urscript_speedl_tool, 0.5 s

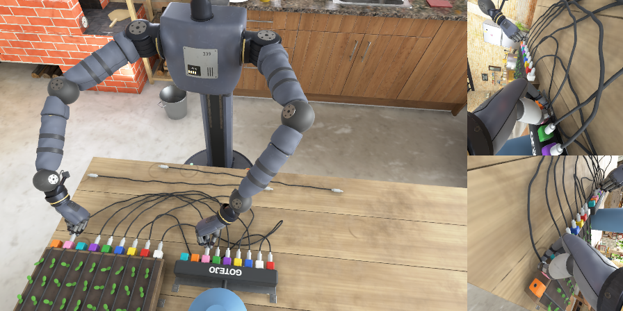R -560 944 381, -33 80 -51, 94 34 -7, 0, tips 17 39 124, 16 56 126, 6 45 62, -10 43 56, -22 42 51. L -87 946 336, -5 85 -52, 100 0 -10, 0, tips 16 -35 125, 18 -50 125, 6 -45 63, -10 -43 56, -22 -42 51. Base. Camera 990, 0 79 61, 100 -1 0

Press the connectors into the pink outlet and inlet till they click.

speedl(in_tool([-0.002, 0.003, -0.001, 0.00, 0.00, 0.00]), a=5) # right
rq_move(226) # right
set_thumb([-0.002, -0.042, 0.008]) # right
set_index([-0.007, 0.043, 0.008]) # right
set_middle([0.000, -0.003, 0.023]) # right
set_ring([0.001, -0.004, 0.014]) # right
set_little([-0.001, -0.004, 0.011]) # right
speedl(in_tool([0.000, 0.002, 0.001, 0.00, 0.00, 0.00]), a=5) # left
rq_move(225) # left
set_thumb([-0.004, 0.050, 0.010]) # left
set_index([-0.011, -0.062, 0.010]) # left
set_middle([0.000, 0.003, 0.020]) # left
set_ring([0.000, 0.005, 0.018]) # left
set_little([0.001, 0.004, 0.009]) # left
set_base([0.000, 0.000, -0.003])
